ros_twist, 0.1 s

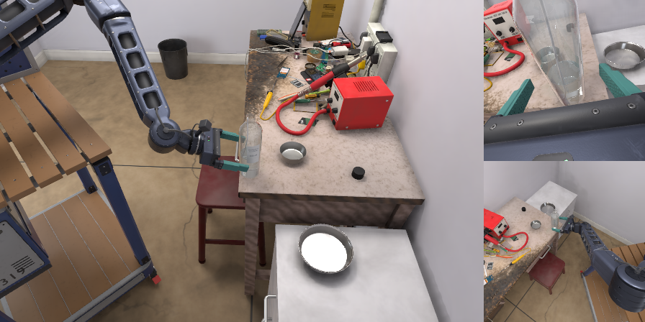R 583 551 841, 58 74 -34, 79 -62 0, 110. Camera 1077 103 1480, -52 47 -71, 67 74 0

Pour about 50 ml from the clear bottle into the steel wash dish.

twist: {linear: {x: 0.037, y: 0.054, z: -0.014}, angular: {x: 0.00, y: 0.00, z: 0.00}}
gripper: {position: 0.085}
